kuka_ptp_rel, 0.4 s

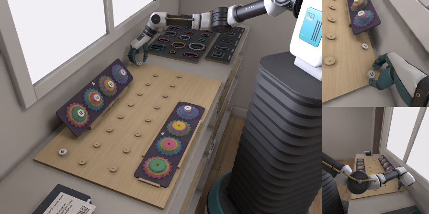R joints 24 52 56 70 -58 -39, 465 -627 40, 3 1 -100, 99 10 3, 38, tips 15 20 124, 24 73 125, 6 73 125, -10 40 66, -22 39 59. Torso joints 382. Base. Camera 871 637 756, -31 -73 -61, -93 37 2

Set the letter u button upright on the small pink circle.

PTP_REL {A1 1.01, A2 -1.02, A3 -2.42, A4 -0.23, A5 0.58, A6 -1.99}
GRIP(37.8)
